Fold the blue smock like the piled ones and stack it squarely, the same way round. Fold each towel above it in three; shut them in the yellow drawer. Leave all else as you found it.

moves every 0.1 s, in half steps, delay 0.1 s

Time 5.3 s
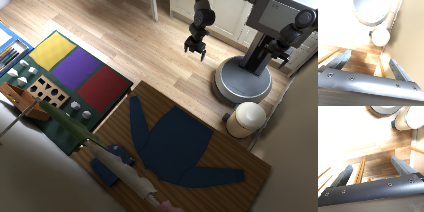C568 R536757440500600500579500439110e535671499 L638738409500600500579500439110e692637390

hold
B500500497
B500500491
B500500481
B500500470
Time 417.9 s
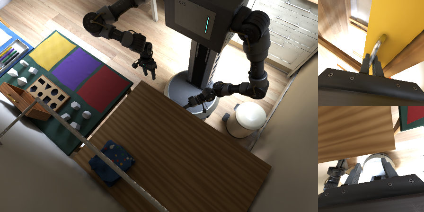C568 R465766409504596471422521559058e404680437 L512810366414536465475409467010e620749374

L491500479
L490498481
L492498483
hold
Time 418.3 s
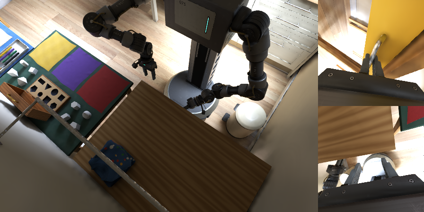C568 R465766409504596471422521559058e404680437 L510810365414536465475409467010e618749372

hold
L497498490
L501498494
L503498494
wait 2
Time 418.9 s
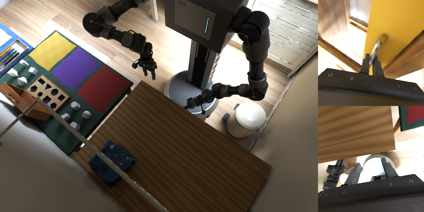C568 R465766409504596471422521559058e404680437 L510810365414536465475409467010e618749372

L504498497498498500518
L508496497
L520492502
L533486508
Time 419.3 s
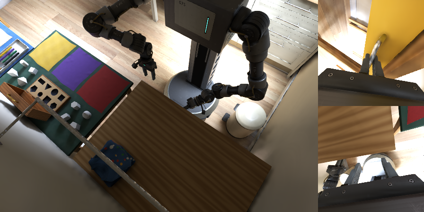C568 R465766409504596471422521559058e404680437 L510810364414536465475409467010e618749373

L536486517
L536484517
L544476518506502497500
L556466523515502492500
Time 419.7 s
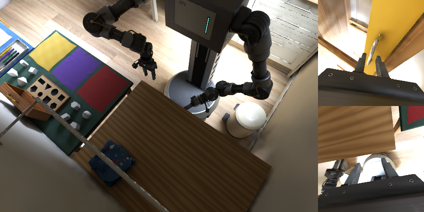C568 R465766409504596471422521559058e404680437 L517807367414536464475409468028e624747373

L561460526520502488500
L565458528520502488500
L563458528520504488500
L559462526518504488500
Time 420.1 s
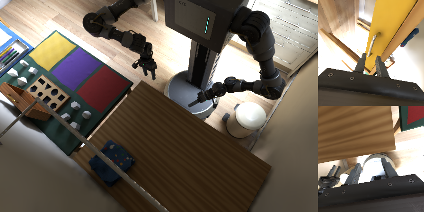C568 R465766409504596471422521559058e404680437 L529800372417546470468415457028e637738369

L538476517511502491500e529466479
hold
hold
L498500500
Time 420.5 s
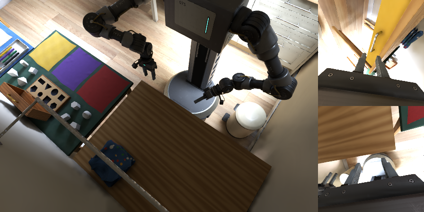C568 R465766409504596471422521559058e404680437 L538795375419554476462421451028e643731365

hold
L519494506502500498540
L552482519507498495540
L579474530509496491540
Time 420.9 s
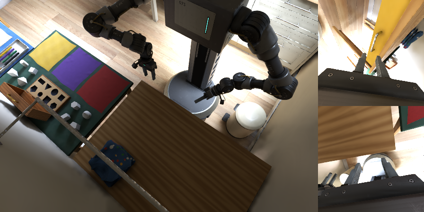C568 R465766409504596471422521559058e404680437 L540794376420555476462422450033e644731365

L588470535509496489540
L569476527507498491536
L536486515
hold
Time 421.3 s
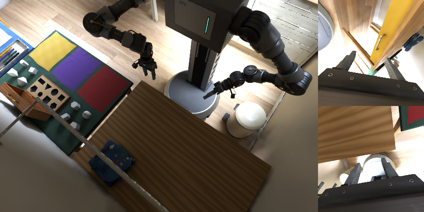C568 R465766409504596471422521559058e404680437 L554789382424561478458428445083e654721366

hold
hold
hold
hold
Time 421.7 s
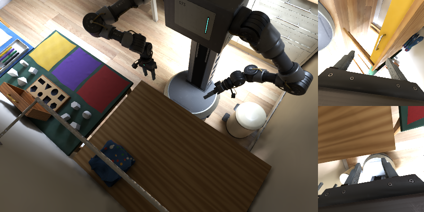C568 R465766409504596471422521559058e404680437 L555789382424561478458428445090e655720366

hold
hold
hold
hold
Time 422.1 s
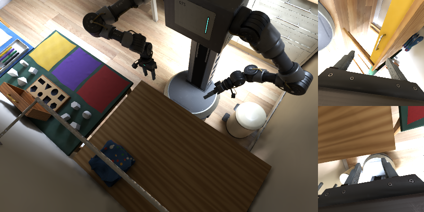C568 R465766409504596471422521559058e404680437 L555789382424561478458428445090e655720366

hold
hold
hold
hold
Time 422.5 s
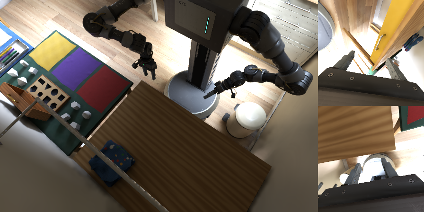C568 R465766409504596471422521559058e404680437 L555789382424561478458428445090e655720366

done
